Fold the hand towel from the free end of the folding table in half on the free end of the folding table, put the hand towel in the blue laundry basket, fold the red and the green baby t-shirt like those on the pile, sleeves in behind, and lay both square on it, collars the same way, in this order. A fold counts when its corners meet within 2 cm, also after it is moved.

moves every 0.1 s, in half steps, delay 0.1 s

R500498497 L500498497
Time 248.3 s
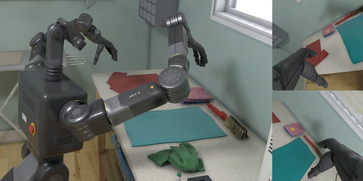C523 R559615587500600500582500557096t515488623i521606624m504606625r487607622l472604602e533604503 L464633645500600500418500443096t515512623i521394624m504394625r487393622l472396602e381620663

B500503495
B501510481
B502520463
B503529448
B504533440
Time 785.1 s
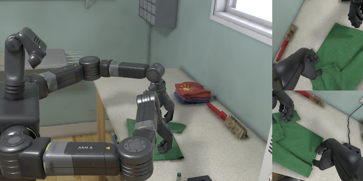C523 R523677526471595513595527514024t515527625i521566625m504566625r488567622l472569609e502631437 L529678578468594508408467522025t515473624i521433626m504433625r488433622l472431609e450629604

R506478500497500489500 L506474500
R500490500499500496500 L500488500499498496500
R499498499
L499498499
hold
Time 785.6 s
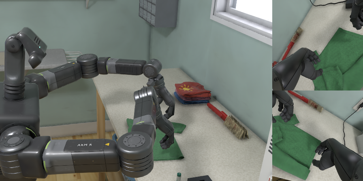C523 R525673526477597511597521514024t515527625i521566625m504566625r488567622l472569609e502628438 L531674578474597505406474520025t515473624i521433626m504433625r488433622l472431609e447627607

R510502501499500496500t500495500i500505500m500505500r500505500l500505500 L510502501499500496500t500505500i500495500m500495500r500495500l500495500
R531512505496500490500e500496514 L533512504497500489500
R547520509493498485500 L550520507497500483500
R552520509493498482500t500499500 L557522508497500480500i500499500
R550522509494500483500 L557522508497500480500
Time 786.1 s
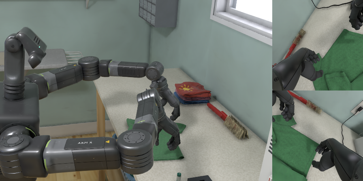C523 R534677528486599507598513515034t515522625i521571625m504571625r488572622l472573609e502628442 L540677580484599503403484520034t515478624i521428626m504429625r488428622l472427609e450631605

R551522508494500483500 L555520509497500480500
R552520509493498482500 L554520508496500479500
R552520509493500482500 L554522508496500479500
R538516507494500486500 L542518505497500486500
R518508501 L520506503499500493500
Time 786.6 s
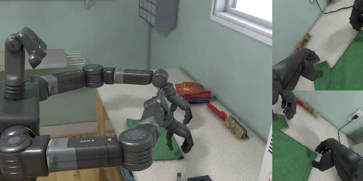C523 R547683530500600501599500515034t515522625i521571625m504571625r488572622l472574609e502631448 L555684582500600500402500521035t515478624i521429626m504428625r488428622l472427609e454638599

L504498499
hold
hold
R500508500 L499508499501502499500
R500520500 L501518499501504499500
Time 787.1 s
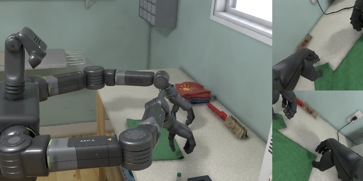C523 R548683530501600501599499515034t515522625i521571625m504571625r488572622l472574609e502631449 L556684582501600499402501521035t515478624i521429626m504428625r488428622l472427609e454638599

R500526500e500508506 L501524499500504500500
R499522499 L503522497500504500500
R499520499 L500520497
R499518499 L499516496
R499510499 L497508497
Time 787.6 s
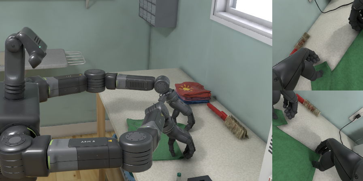C523 R548690530501600501599499515034t515522625i521571625m504571625r488572622l472574609e502634449 L557690582502600500403502524034t515478624i521429626m504428625r488428622l472427609e455642598

hold
hold
hold
Rt500505500i500496500m500495500r500495500l500495500 Lt501496501i500506500m500505500r500505500l500505500
hold
Rt501505500i500496500m500494500r500495500l500495500 Lt501495500i500506500m500505500r500505500l501505500
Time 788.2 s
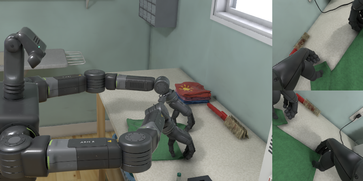C523 R548690531501600501599499515030t514523625i521569625m504569626r488569622l472571609e502634450 L557690582502600500403502524030t514477625i521432626m504431625r488431622l472429609e456642597

Rt501505500i500496500m500494500r500495500l500495500 L499506499t501494500i500506500m500505500r500505500l501506500
Rt501505500i500496500m500494500r500495500l500495500 Lt500493500i500506500m500505500r500505500
Rt501506500i500496500m500494500r500495500l500495500 Li500506500m500505500r500505500l500505500
Rt500506500i500495500m500494500r500494500l500495500 Lt500493500i500507500m500505500r500505500l500505500
Rt500506500i500495500m500494500r500494500l500495500 Lt501492499i500507499m500505500r500505500l500505500
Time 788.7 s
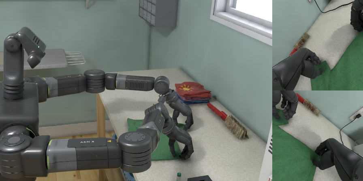C523 R548690531501600501599499515019t515528625i521563625m504560626r488562622l472564609e502634450 L557690582501600500403501524018t514471625i521440626m504438625r488438622l473437609e456642597

Rt500507499i500495500m500494499r500494500l501495500 Lt501492499i500507499m500505500r500505500l500505500
Rt500507499i500495500m500494499r500494500l501495500 Lt501493500i500506500m500505500r500505500l500506500
Rt500507500i500495500m500495500r500494500l500495500 Lt500494500i500505500m500505500r500505500l500506500
Ri500495500m500495500r500494500l500495500 Lt500494500i500505499m500506500r500506500l500506500
Rt501501500i500494500m500495500r500494500l500495500 Lt501497499m500506500r500506500l500505500
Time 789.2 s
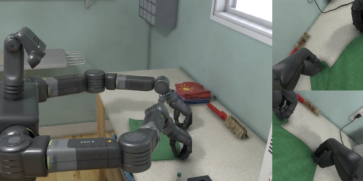C523 R548690531501600501599499515004t514535625i521555626m504552625r487552622l472556609e502634450 L557690582502600500403502524002t514464625i521449626m504446626r488446622l472446610e456642597

Ri500494499l500495500 Lm500506500r500506500
Rt500503499m500498499 Lt501490497i499505498m500501498
Rt501510498m500498499 Lt501485496i499507498m500501498
Rt501515496i500496498m501497498 Lt502483495i499507497
Rt501516496i500495498m501496498
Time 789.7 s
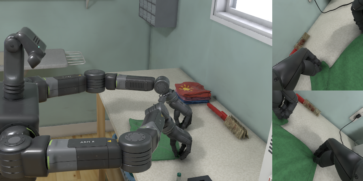C523 R548690531501600501599499515001t515535625i521551626m504550626r487547622l472549609e502634450 L557690582502600500403502524000t514463625i521449626m504450625r488453622l472451610e456642597

Lm501502499
hold
Rt501515495i499493497
Rm500494497
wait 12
Rt502519493i499490496m501493496 Lt502480493i499510496m500503498
Rt502521492i499489496m501492496 Lt503478492i498511496
Lm500504498
Rt502521492i498489496 Lt503478492
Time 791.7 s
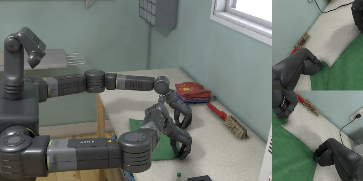C523 R548690531501600501599499515000t515537625i522552626m504551627r487547622l472549609e502634450 L557690582502600500403502524000t514463625i522450625m504450625r488453622l472451610e456642597

hold
Li500512495
hold
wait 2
R496500496503500497500 L493496499497498497500e493494513
R493496496506500494500 L489486500494496494500
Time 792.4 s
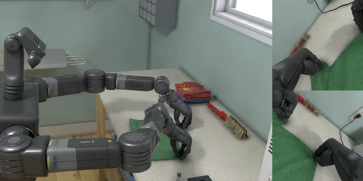C523 R548690531502600502599498515000t515537625i521552626m504551627r487547622l472549609e502634449 L556690582502600499403502523000t514461625i522449626m504450625r488453622l472451610e455641598

R491492494507500493500 L486478500496494493500
R489488494508500491500 L484472499496494493500
R489486494508500491500 L483472497494494492500
R490486496507498493500 L483474497494494492500
R491490497504498493500 L483476497496494493500
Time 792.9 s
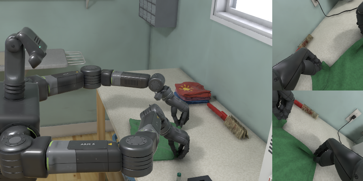C523 R546688530508599508598491515000t515537625i521552626m504551627r487547622l472549609e502634444 L553684582509599495402510518000t514461625i522449626m504450625r488453622l472451610e449639606

R491492497504500493500 L486478497497494494500
R491492497504500493500 L486480497497496494500
R491492497504500493500 L486480497496496493500
R491492497504500493500 L484478496496496493500
R491492497503500494500 L483478497496496493500
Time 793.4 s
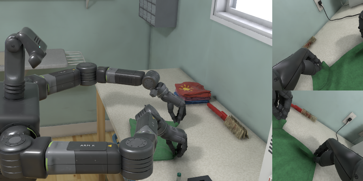C523 R545686530515598512598484515000t515537625i521552626m504551627r487547622l472549609e502634442 L550679582515598492402516513000t514461625i522449626m504450625r488453622l472451610e444638611

R491492497503500494500 L483478497497496494500
R493492496503500494500 L486482497497496494500
R494496497503500494500 L490486496
R497498497 L496494496
hold
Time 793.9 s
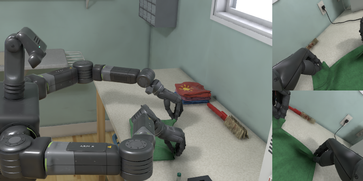C523 R543685530519597514597479514000t515537625i521552626m504551627r487547622l472549609e502634440 L548675581520598491403520510000t514461625i522449626m504450625r488453622l472451610e440637614

hold
hold
hold
R494496497501500496500 L486490497497496494500e486492511
R491494494504498490500 L476482496496492490500
R489494494507498487500 L472478497494492489500
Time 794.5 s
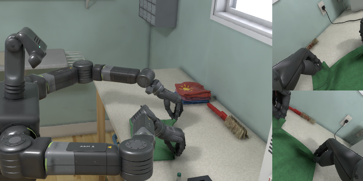C523 R543684530521597515596477514000t515537625i521552626m504551627r487547622l472549609e502634439 L547675581522597490403523508000t514461625i522449626m504450625r488453622l472451610e437636616

R489494494507498487500 L472476495494492489500
R491496494506500489500e500500492 L472478495496492490500
R491496494506500489500 L472480495496492490500
R489496494507498487500 L470484496496492487500
R489496494507498487500 L469490495496494487500
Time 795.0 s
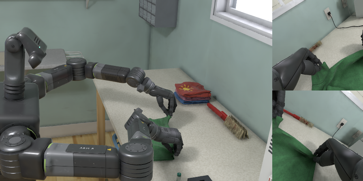C523 R541683529531593520593466514000t515537625i521552626m504551627r487547622l472549609e502636436 L540670580532594488405532500000t514461625i522449626m504450625r488453622l472451610e429637621

R489498494507498487500 L467494493496494487500
R487498496506498489500 L467494493496494487500
R487500496506498489500 L469492495496494487500
R490498496506498489500 L467494496496494487500
R490500496506498489500 L466500495497494489500
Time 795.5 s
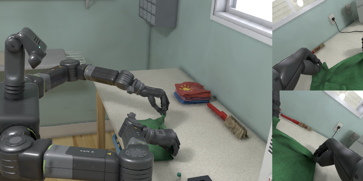C523 R539683528540588526588455513000t515537625i521552626m504551627r487547622l472549609e502639434 L532668579544589487410543493000t514461625i522449626m504450625r488453622l472451610e421641625

R491502494506498489500 L467506493497496489500
R489502494506498489500 L467510493498496487500
R490502496506498489500 L467510493500496489500
R490500496504498490500e499506499 L467510493500496489500
R490502496504498490500e499504499 L469508495498496490500
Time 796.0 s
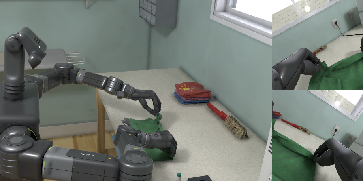C523 R537684528548582531583446513000t515537625i521552626m504551627r487547622l472549609e502642432 L524670578554583487416553489000t514461625i522449626m504450625r488453622l472451610e413647628

L479504496499496493500
hold
hold
hold
hold
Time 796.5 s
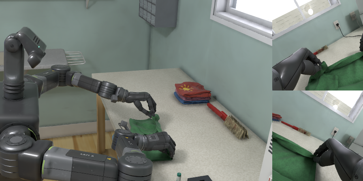C523 R536684528551580532581443512000t515537625i521552626m504551627r487547622l472549609e501642432 L521671578557581488418556487000t514461625i522449626m504450625r488453622l472451610e410648628

L499498496
L497500497
R494498497500500497500 L491504497500498497500
R490500496503500494500 L484508496500498494500
R487500496501500493500 L479510496500496494500
R487500496501500493500 L479508496500496494500
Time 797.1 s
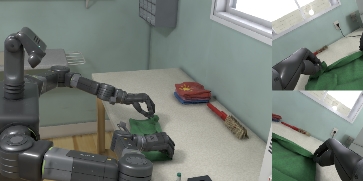C523 R535684527553578533579440512000t515537625i521552626m504551627r487547622l472549609e501643432 L519673577560579489420558485000t514461625i522449626m504450625r488453622l472451610e408650628

R489500497501500493500 L480508497501496493500
R489502497500500494500 L482510496501496493500
R489502497500500494500 L482512496500496494500e487508502
R490502496501500496500 L482514496500496494500e490506502
R490502496501500496500 L483516497500496494500
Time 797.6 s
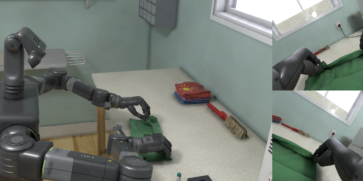C523 R533685527557575533576437512000t515537625i521552626m504551627r487547622l472549609e501644433 L515675577564576491424562483000t514460625i522449626m504450625r488453622l472451610e405653629

R491502497501500496500 L483518495500496494500
R491502497500500494500 L483516497
R490502496500500494500 L483514497500498497500
L489508497500498497500
R497498497501500499500
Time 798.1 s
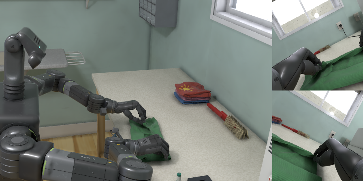C523 R531686527560572534574433511000t515537625i521552626m504551627r487547622l472549609e501647433 L511680577567574493427565480000t514460625i522449626m504450625r488453622l472451610e402656629

hold
hold
hold
R497500497 L496504496501498499500
R496502499 L491510494501496499500
R496504499 L490514496503494500500
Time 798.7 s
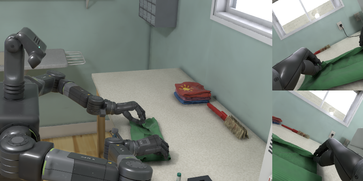C523 R531686527560572534574433511000t515537625i521552626m504551627r487547622l472549609e501647433 L510681576568573494427566480000t514460625i522449626m504450625r488453622l472451610e402657628

R497502497 L491512497504494499500
R497502497 L493512496504494499500
R497502497 L491512494
L493508496501498499500
hold
